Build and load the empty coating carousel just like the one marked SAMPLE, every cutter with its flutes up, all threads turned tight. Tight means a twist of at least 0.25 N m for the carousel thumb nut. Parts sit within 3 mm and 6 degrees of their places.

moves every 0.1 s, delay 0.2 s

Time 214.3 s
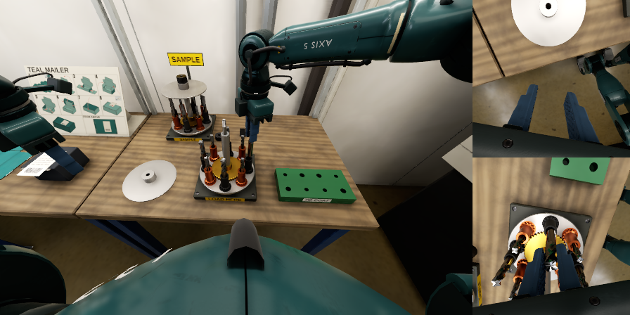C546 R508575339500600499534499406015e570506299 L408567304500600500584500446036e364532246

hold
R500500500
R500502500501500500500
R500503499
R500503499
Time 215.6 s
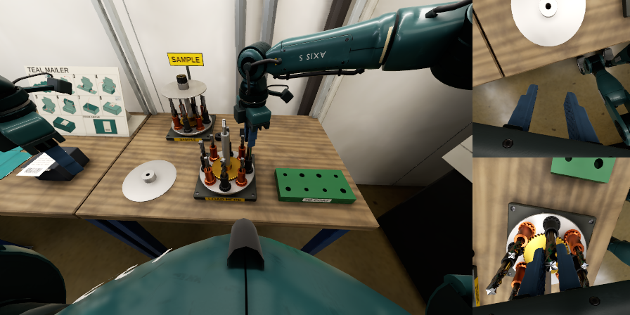C546 R508580339500600500534500406015e570508300 L408567304500600500584500446036e364532246

R500504500
R500504500
R500504500
R500505500
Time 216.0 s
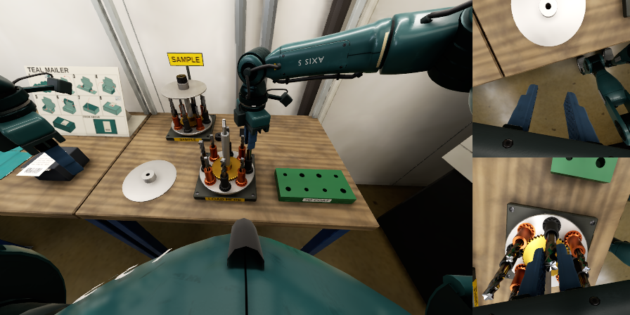C546 R508582339500600500534500406015e570509300 L408567304500600500584500446036e364532246

R500505500
R500504500
R500504500
R500504500
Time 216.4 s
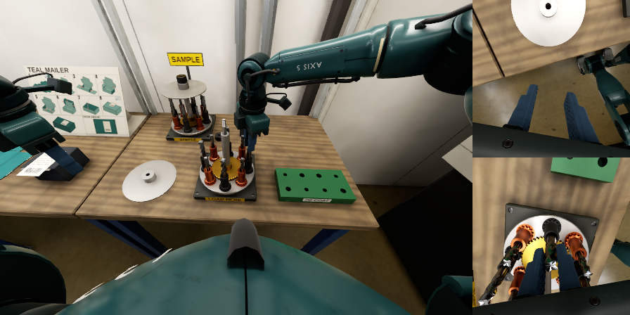C546 R508584339500600500534500406015e570510301 L408567304500600500584500446036e364532246

R500502500
hold
hold
R500500500500500500510 L500500500500500500522
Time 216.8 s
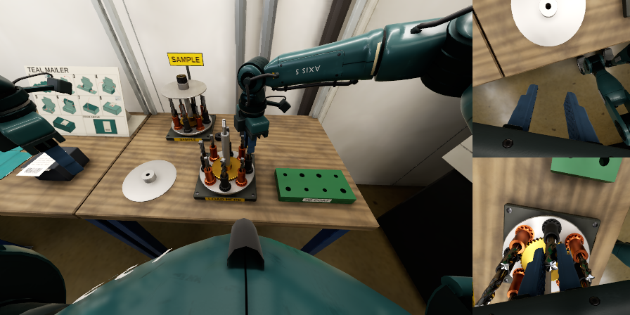C546 R508586339500600500534500406015e570511301 L408567304500600500584500446036e364532246

hold
hold
hold
hold
hold
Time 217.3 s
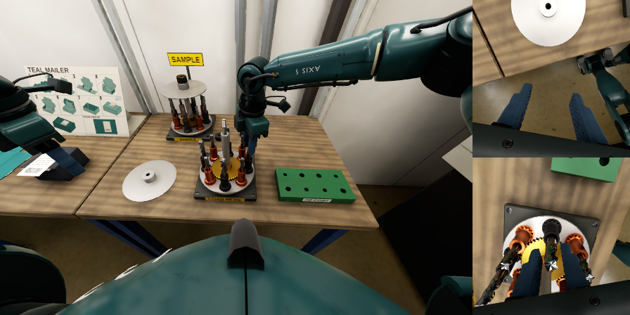C546 R508586339500600500534500406025e570511301 L408567304500600500584500446058e364532246

R500494500 L502504505
R500481500 L505513517
R507473497500498500500 L508522527500501500500
R520474490500492500500 L509529534500502500500
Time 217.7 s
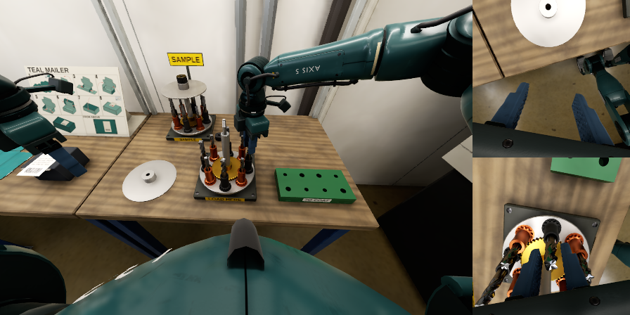C546 R508584339500600500534500406025e570509300 L409568306500600500584500446058e364530248

R534479483500486500500 L510532537500502500500
R542485479500480500500 L511535536501502500500
R546491477499475500500 L510538534501502500500e513498533
R547495476499472500500 L509541530501502500500e512508531
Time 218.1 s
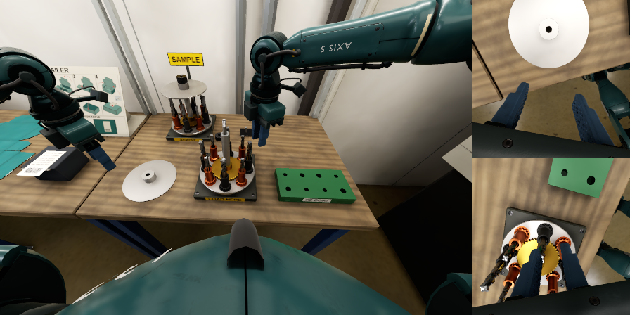C546 R519573334500600501548501413025e584505293 L413581321500600499583499444058e369524262

R547496476500470500500 L507543526501502500500
R547497476500469499500e542507469 L505542519
R547497476500468499500 L504537512501501500500
R547497476499468500500 L502529506
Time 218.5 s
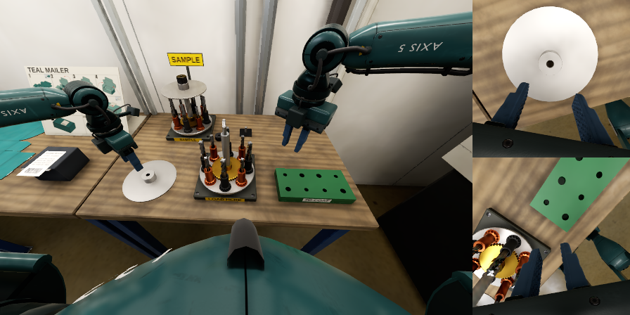C546 R540571323500600501581501441025e605507280 L416600333500600499581500442058e375527274

R547497476499468499500 L500518503
R547497476500468499500 L500507501
R547497476500469500500
R547497477499470499500
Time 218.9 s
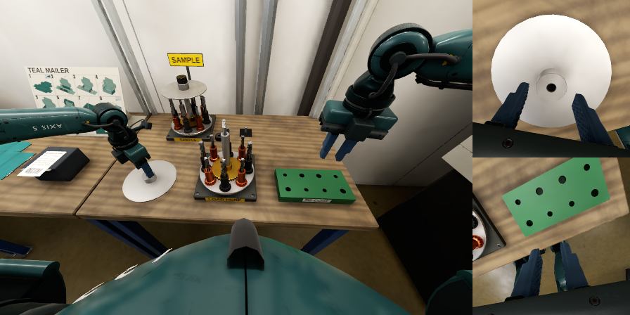C546 R561569312500600501599500487025e621516263 L417611335500600500581500441058e376530278

R547497477499472499500
R546497477500475499500
R540497480500481499500
R530498485499488499500
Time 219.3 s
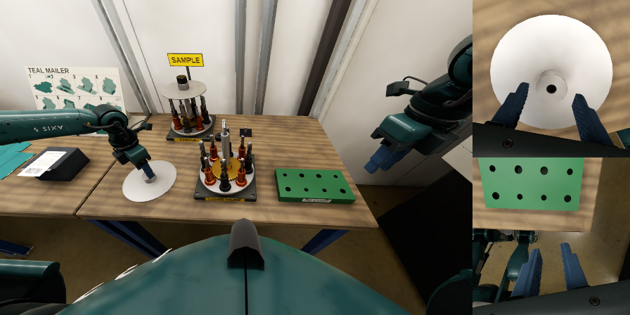C546 R581568302499600501595500531025e631528243 L417611335500600500581500441058e376530277

R519499491499493499500
R508500496
hold
hold
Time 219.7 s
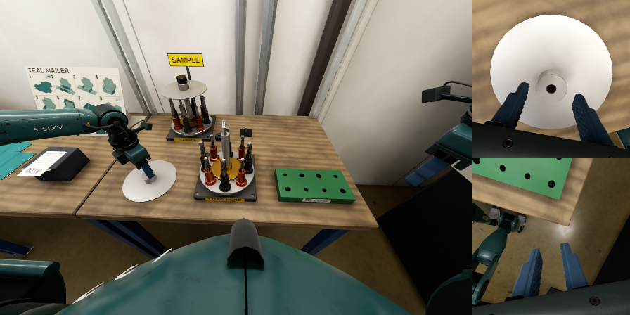C546 R593567295500600501589500547025e632534235 L417611335500600500581500441058e376530277

L500511500
L501521500
L501522501
L500516501
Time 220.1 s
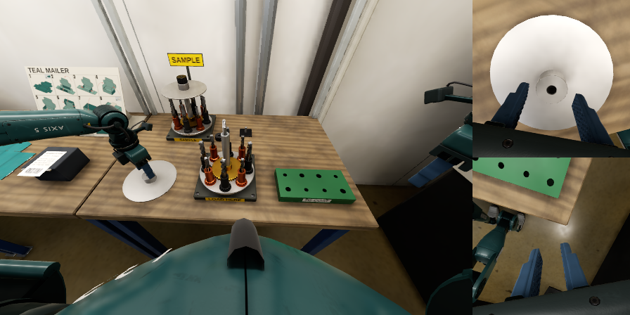C546 R593567295500600501589499546025e632534235 L417615335500600500581500441058e377531279

L499508500
hold
L500501499
hold
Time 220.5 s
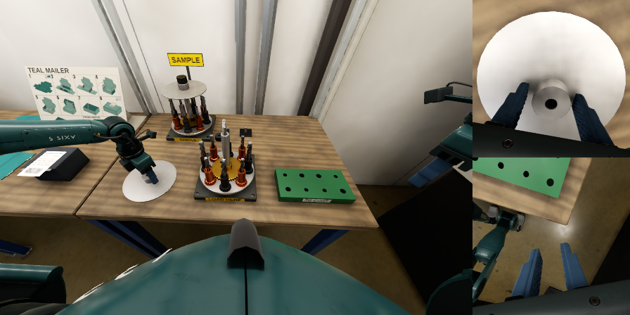C546 R593567295500600500589499546025e632534235 L417620335500600500581500441058e377533280

L500500500
hold
L500500500500501500460
L500500500500501500460
L500500500500500500460
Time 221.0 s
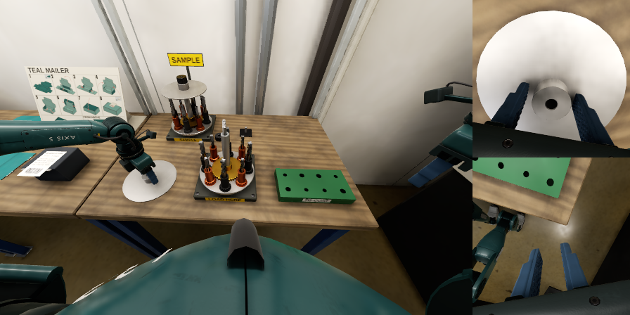C546 R593567295500600500589499546025e632534235 L417620335500600500581500441058e377533280

L500500500500499500460
L500500500500499500490
L500500500500500500490
L500492500500500500490
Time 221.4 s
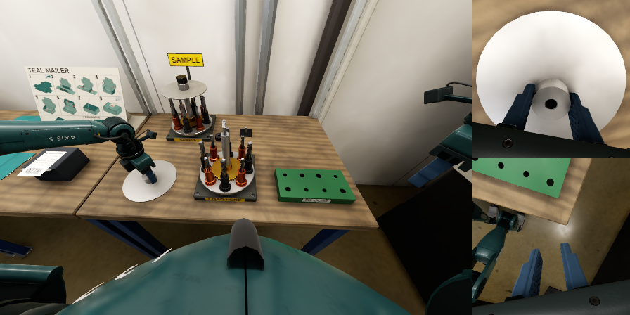C546 R593567295500600500589499546025e632534235 L417620335500600500580500441043e377533280

L501479500
L504461500
L508444498e496481490
L513441495e498480492
R501500500 L519444493e501482496
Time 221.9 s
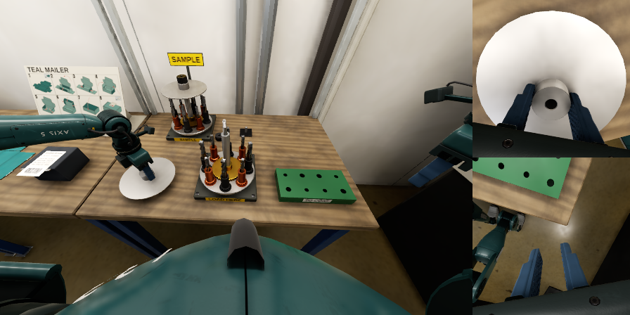C546 R593567295500600500589499546025e632534235 L418610334500600500581500441043e376528276

L526449490e504482500
L532454488e507480503
L538460485e510481507
L543465483e514481511
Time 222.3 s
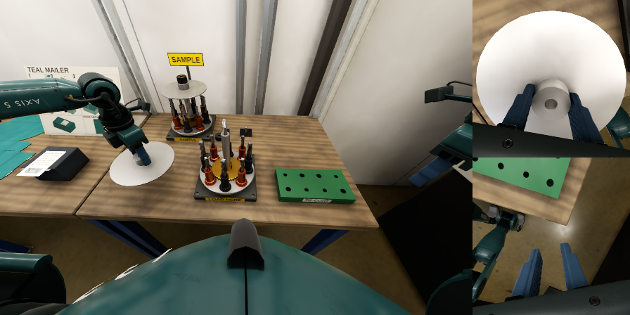C546 R593567296500600500589499546025e632533235 L428587331500600500581500441043e378520276

L545471482e518480514
L547476481e522479516
L548479480e523480516
L549479480e528479517
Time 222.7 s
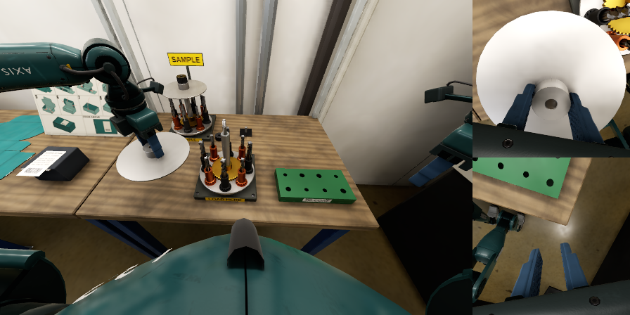C546 R593567296500600500589499546025e632533235 L446574323500600500581500441043e385512282

L549479480e531478516
L549479482e534478515
L549479484e537479514
L550478487e541481513
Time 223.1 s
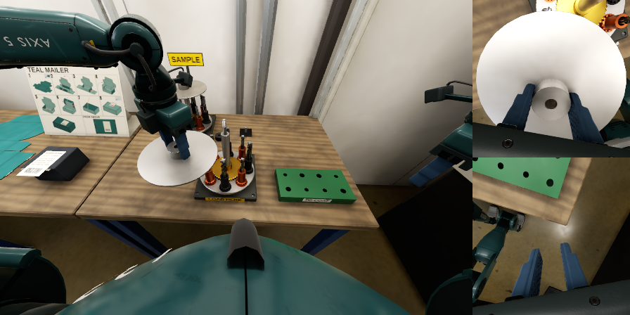C546 R593567296500600500589499546025e632533235 L468566314499600500581500441043e399503290

L551478491e544483512
L551479496500501499500e545485510
L550480505e546489509
L547481516e546495508
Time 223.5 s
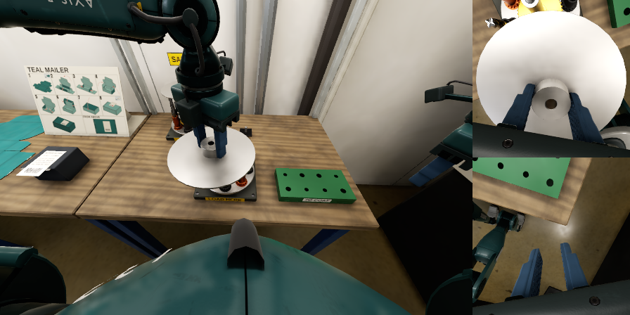C546 R593567296500600500589499546025e632533235 L490558309500600500581500441043e419495295

L543484526e545501508
L539489532e543506507
L530496528e535508506
L519505519e522508505
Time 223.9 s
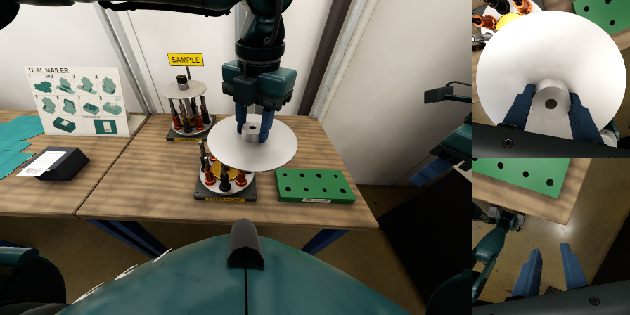C546 R593567296500600500589499546025e632534235 L510552317500600499580500440043e440495299

L509506510e510506503
L502502505e503503501
L499497502e499499499
Le499498499
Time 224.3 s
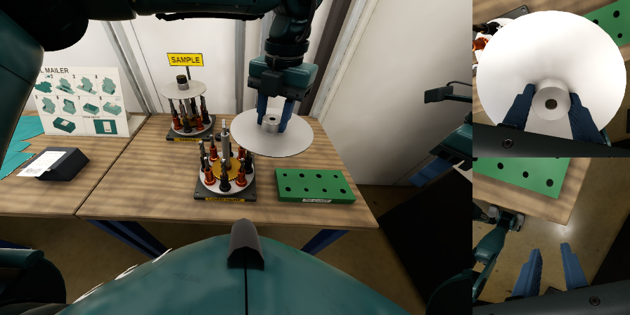C546 R593567296500600500589500546025e632533235 L518555324500600500580500440043e446498301

hold
hold
L485497507
L470497515
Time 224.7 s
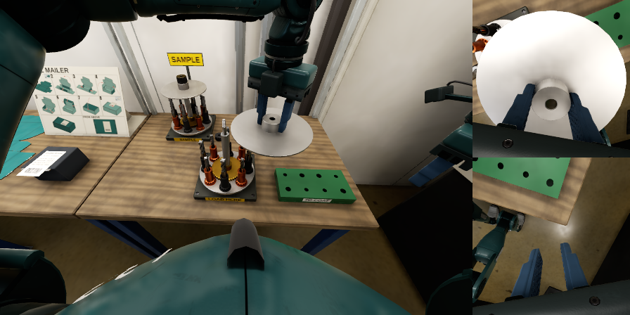C546 R593567296500600500589500546025e632533235 L518555325500600500580500440043e446498301

L458497520
L455497521500499500500
L458497520501499500500
L464498517e474502497
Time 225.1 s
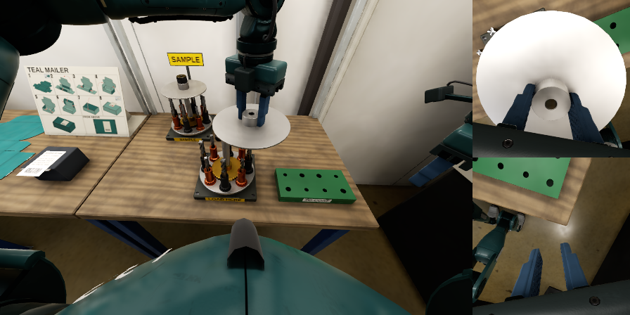C546 R593567296500600500589500546025e632533235 L502555333501600500581500441043e432500301

L474499512e483501497
L485500507e491501498
L494503502e496502500
L499506500e499502502
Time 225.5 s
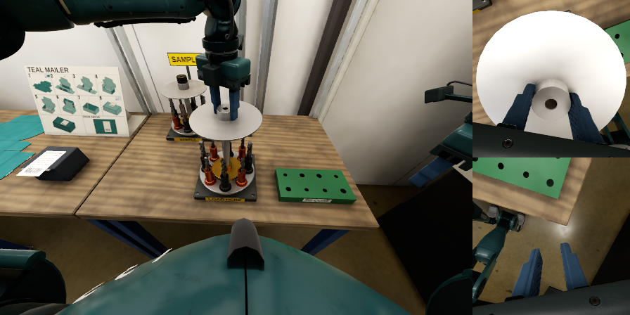C546 R593567296500600500589500546025e632533235 L490556339501600501581500441043e424501301

L501508499e500503502
R500500499 L501508500e500503502
L500508499e500503502
L500508499e499503501
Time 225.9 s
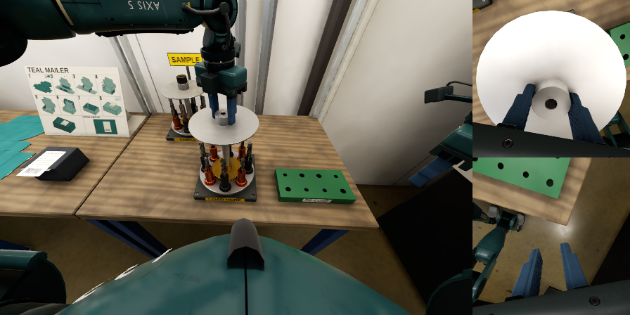C546 R593567296500600500589500546025e632533235 L489561339500600501581500441043e423503302

L500508499e500503501
L500506500e500503501
L500505500e500502501
L500505499
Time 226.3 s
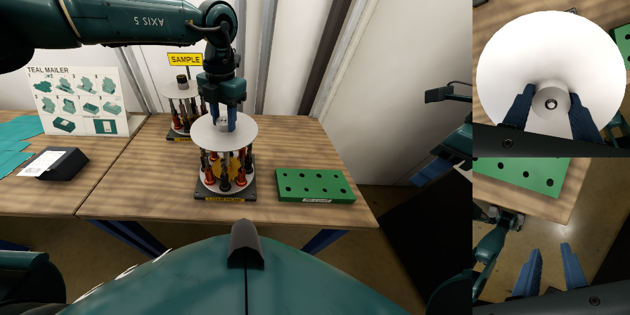C546 R593567295500600500589500546025e632533235 L489566339500600501581500441043e423505302

L500503499
L500501499
hold
L500497500
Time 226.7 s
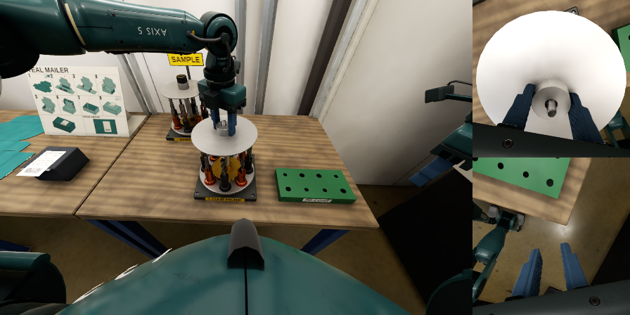C546 R593567296500600500589500546025e632533235 L489570339500600501581500441043e423506303

hold
hold
L500500499500500500511
hold
hold
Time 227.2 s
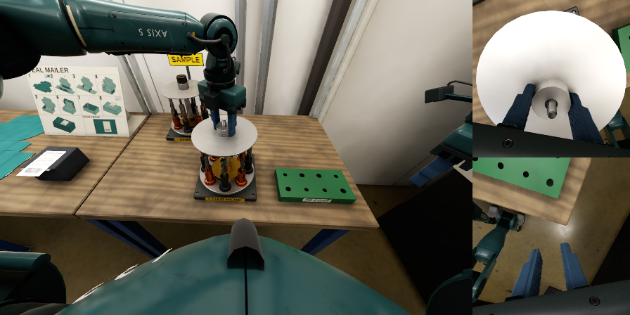C546 R593567296500600500589500546025e632533235 L489570339501600501581500441046e423506303

hold
L500499500
L500489500500496500500
L499478500500491500500
L497474504500481500500
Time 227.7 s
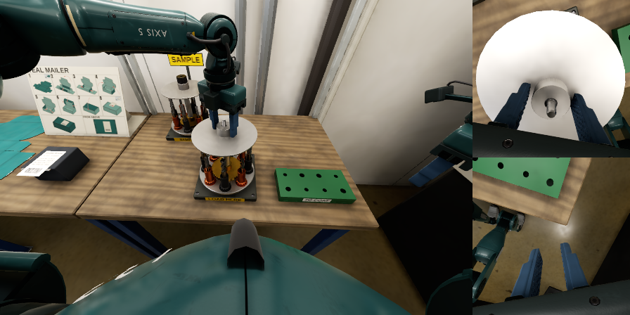C546 R593567296500600500589500546025e632533235 L489569339501600501581500442054e423505303

L495476510499472500500
L493483517499468500500
L491490522499468500500
L490495524499468500500
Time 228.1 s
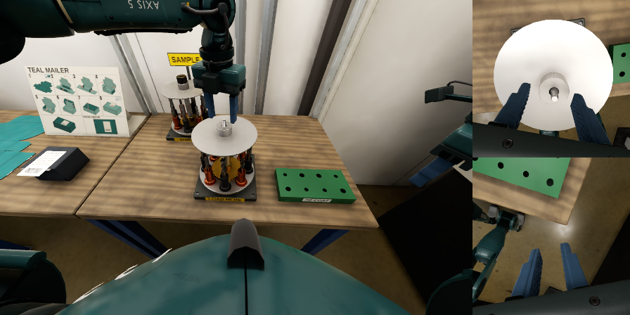C546 R593567296500600500589499546025e632533235 L488558342501600501596500472054e424501301

L489497525499469500500
L489498523500474501500
L492498519500481500500
L496499510500490500500
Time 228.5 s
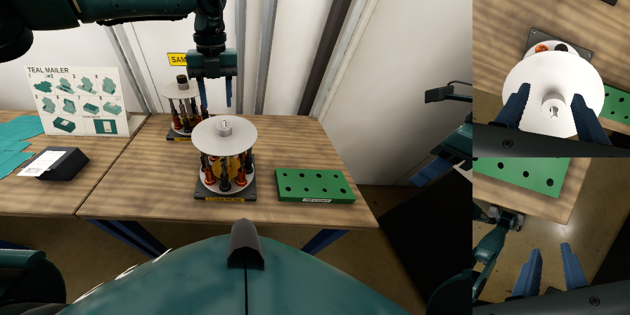C546 R593567296500600500589499546025e632533235 L483555353500600500598500519054e428502302

L498500503
hold
L500500500
Le501496498 B501500500
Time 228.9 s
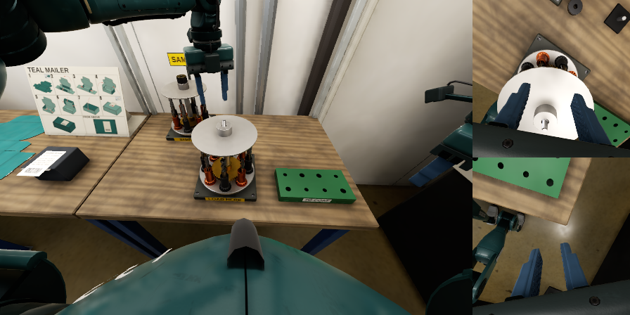C546 R593567296500600500589499546025e632533235 L481555357500600500595500532054e429502303

B510500500
B525500500
B539500500
B546501500
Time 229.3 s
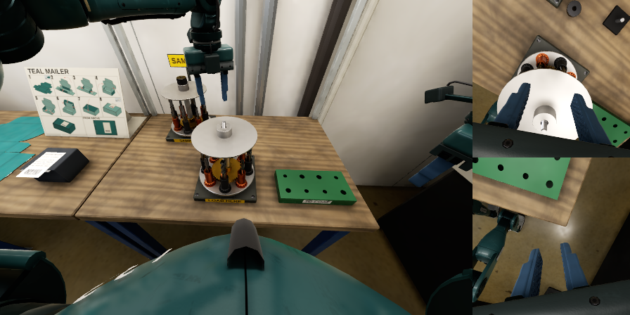C546 R593567296500600501589499546025e632534236 L481555357500600500595500532054e429501303

B545501499
B535500499
B518500500
hold
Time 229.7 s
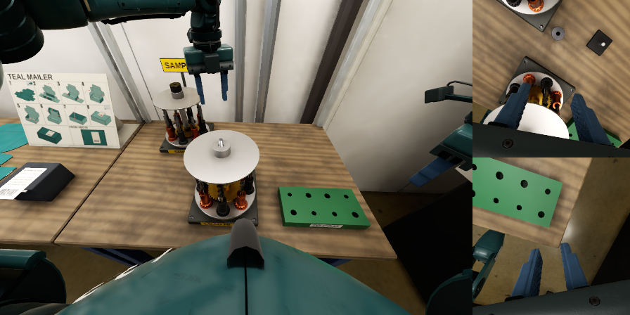C547 R593567295500600500589500546025e632533234 L481556357500600500595500532054e429501301

hold
hold
hold
hold
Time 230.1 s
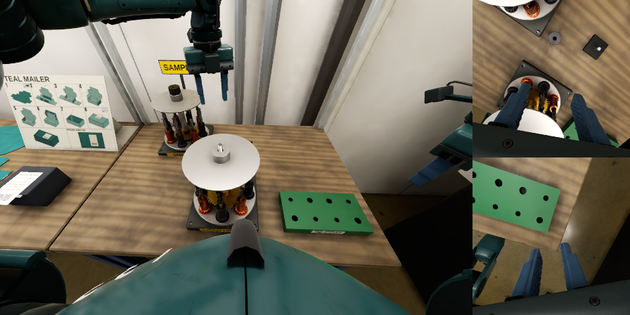C546 R593567296500600500589499546025e632534236 L481555357500600500595500532054e429501302

hold
L500502500500502500500
L499513503500510500500
L498524507500520500500
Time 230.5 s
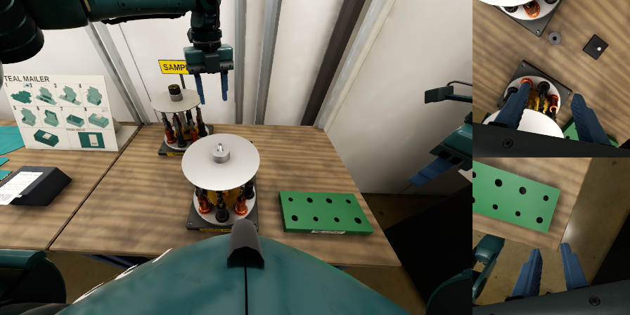C546 R593567296500600500589499546025e632534235 L481556357500600500595500531054e429502302

L497530508500529500500
L497531508501533500500
L497531508501534500500
L497529507500535500500
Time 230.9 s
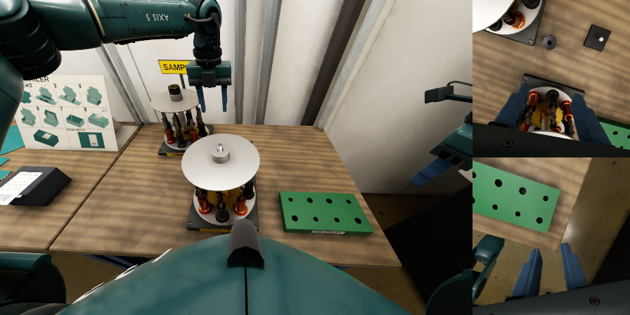C546 R593567296500600500589499546025e632533235 L480568360500600500600500491054e428509305

L498528507500535500500
L498527507501535500500
L498527507501535499500
L497526507500535499500
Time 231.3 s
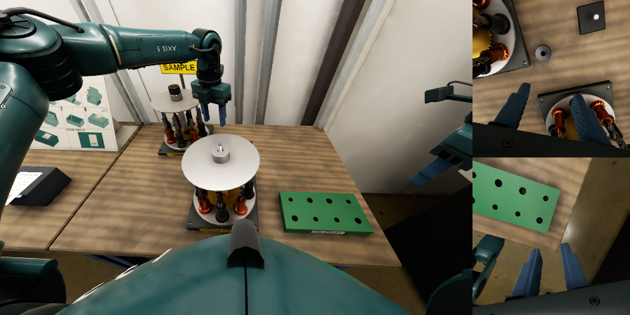C546 R593567296500600500589499546025e632533235 L479581363500600500581500441054e428518308

L497527507500535500500
L498527507501535500500
L498529507501536500500e505516504
L498530507500535500500e506515502
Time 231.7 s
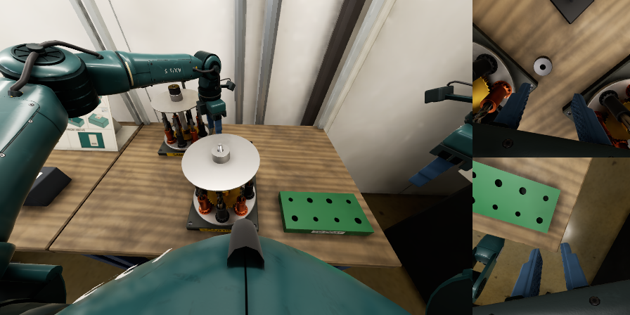C546 R593567296500600500589499546025e632533235 L478593366500600500538500408054e428526310

L498531506500533500500e506519503
L498531506500530500500
L498526504500522500500
L499520503501513500500
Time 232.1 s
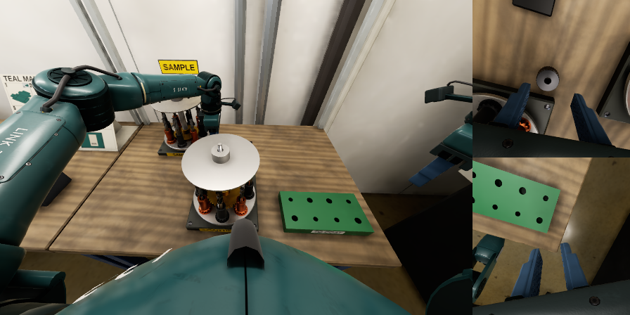C546 R593567296500600500589499546025e632533235 L477606369500600500489500401054e431534312

L500510502501506500500
L500503500
hold
hold
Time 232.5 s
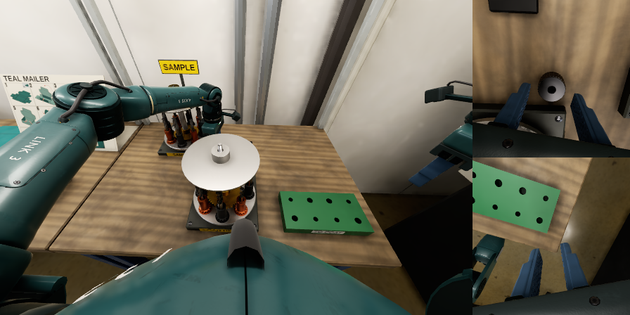C546 R593567296500600500589499546025e632533235 L477612370500600500476500403054e432538312

L499510499
L499520499
L500522500
L500516500500499500500
L500508500
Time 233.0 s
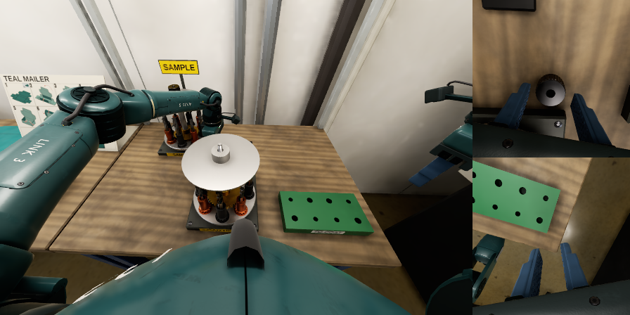C546 R593567296500600500589499546025e632533235 L477617369500600500476500403054e433541312

hold
hold
hold
L500500500500500500460
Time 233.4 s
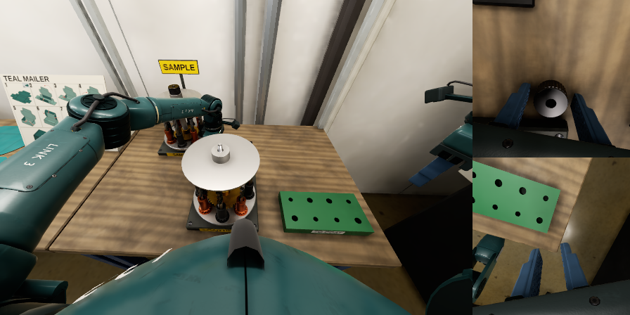C546 R593567296500600500589499546025e632533235 L477621370500600500477500403054e434543312

L500500500500500500460
L500500500500500500460
L500500500500500500460
hold
hold
